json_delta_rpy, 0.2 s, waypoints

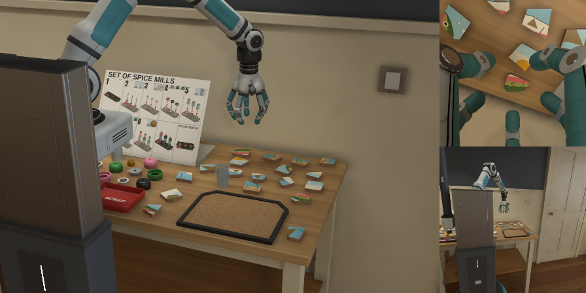R 494 -340 187, 0 0 -100, 49 87 0, 67, tips 0 -42 147, 39 -13 147, 24 33 146, -24 33 147, -39 -13 147. Base. Camera -1044 -850 781, 85 34 -40, 37 -93 -1

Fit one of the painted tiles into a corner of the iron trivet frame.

{"arm": {"position": {"x": 4.4, "y": -6.9, "z": -10.7}, "rotation": {"roll": 0.1, "pitch": 0.2, "yaw": 0.2}, "index": {"index_x": 0.4, "index_y": -0.6, "index_z": -0.4}, "middle": {"middle_x": -0.2, "middle_y": 0.7, "middle_z": -0.4}, "ring": {"ring_x": 0.2, "ring_y": 0.7, "ring_z": -0.4}, "little": {"little_x": -0.5, "little_y": 0.3, "little_z": -0.4}}, "base": {"forward": 0.7, "left": -0.3, "turn_left": 0.0}}
